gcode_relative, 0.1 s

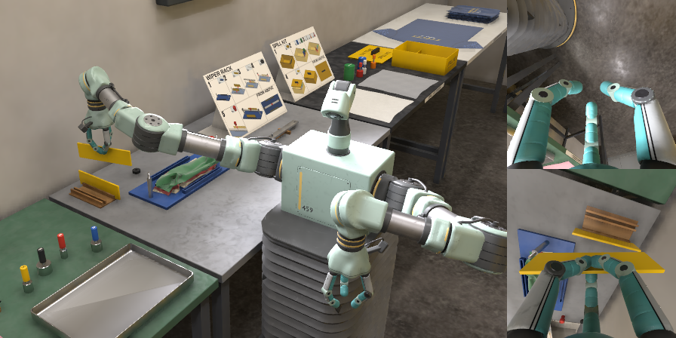R 238 -746 1004, 1 -1 -100, -26 -97 0, 1, tips 0 -7 145, 5 2 146, -11 6 146. L 405 221 971, 0 0 -100, 0 100 0, 31, tips 0 23 147, 20 -12 147, -21 -12 146. Base. Camera 1319 591 1822, -73 -49 -48, -56 83 0

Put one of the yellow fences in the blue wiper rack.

T1 G91 G1 X-18.3 Y15.8 Z-0.3 A0.1 B0.2 C4.3 S22.0
T2 G91 G1 X0.0 Y0.0 Z0.0 A0.0 B0.0 C0.0 S31.6
